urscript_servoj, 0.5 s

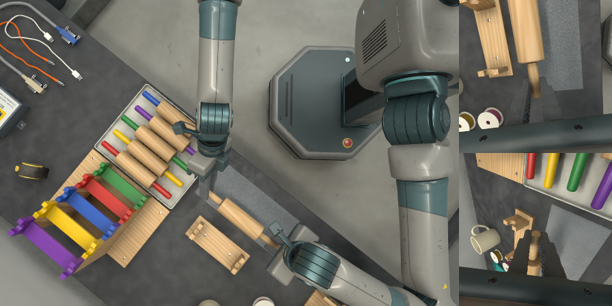R joints 102 -17 -103 75 -82 37 -56, 530 415 895, 9 65 -76, -48 -64 -60, 17. L joints 131 105 -109 133 88 -104 -10, 351 551 895, 19 6 -98, -60 -79 -16, 17. Torso joints 568. Camera 470 370 1767, 0 -7 -100, -100 -3 0
servoj([1.7742, -0.2933, -1.7966, 1.3050, -1.4307, 0.6451, -0.9803]) # right
rq_move(221) # right
servoj([2.2893, 1.8330, -1.9085, 2.3136, 1.5311, -1.8195, -0.1720]) # left
rq_move(221) # left
set_torso([0.568])

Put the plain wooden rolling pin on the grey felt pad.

servoj([1.7114, -0.3521, -1.7737, 1.1554, -1.1900, 0.9887, -1.1242]) # right
rq_move(255) # right
servoj([2.1815, 1.8231, -2.0060, 2.1916, 1.7593, -1.7283, -0.2001]) # left
rq_move(255) # left
